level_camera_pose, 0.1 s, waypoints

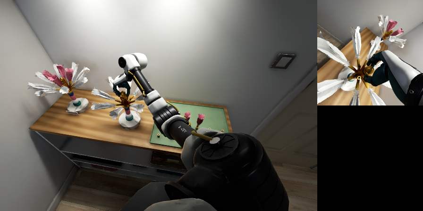R -202 498 570, 0 100 -2, -99 1 12, 31, tips 16 24 124, 24 69 125, 6 70 125, -10 41 65, -22 39 59. Base. Head -46 46. Camera 1552, 0 72 69, 100 0 0
R450624393500600498401501512031t500500500i500500500m500500500r500500500l500500500 B500500500 E500500

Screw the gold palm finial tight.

R449624393501600498407500463030i500499500m500499500 E502501
